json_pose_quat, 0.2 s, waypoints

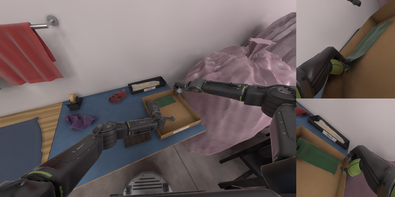R 646 -247 913, 21 4 -98, 93 31 21, 11, tips 15 29 124, 15 65 125, 7 44 74, -10 40 66, -21 39 59. L 592 -66 806, 54 20 -82, -84 3 -54, 0, tips 16 -40 125, 17 -53 126, 7 -44 64, -10 -41 58, -21 -41 52. Base. Head -3 46. Camera 105 -7 1424, 69 -3 -72, -5 -100 0
{"right": {"position": [0.646, -0.247, 0.913], "rotation": [0.073, 0.584, 0.805, 0.075], "gripper": 0.011, "thumb": [0.015, 0.029, 0.124], "index": [0.015, 0.065, 0.125], "middle": [0.007, 0.044, 0.074], "ring": [-0.010, 0.040, 0.066], "little": [-0.021, 0.039, 0.059]}, "left": {"position": [0.592, -0.066, 0.806], "rotation": [0.270, -0.684, 0.665, -0.130], "gripper": 0.000, "thumb": [0.016, -0.040, 0.125], "index": [0.017, -0.053, 0.126], "middle": [0.007, -0.044, 0.064], "ring": [-0.010, -0.041, 0.058], "little": [-0.021, -0.041, 0.052]}, "base": [0.000, 0.000, 0.000], "head": [-0.050, 0.804]}

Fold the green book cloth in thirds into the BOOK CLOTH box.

{"right": {"gripper": 0.010, "middle": [0.006, 0.044, 0.075], "little": [-0.021, 0.040, 0.058]}, "left": {"position": [0.590, -0.063, 0.810], "rotation": [0.267, -0.682, 0.669, -0.129], "thumb": [0.017, -0.064, 0.116], "index": [0.020, -0.030, 0.115], "middle": [0.007, -0.045, 0.062], "ring": [-0.010, -0.041, 0.057]}, "head": [-0.063, 0.803]}
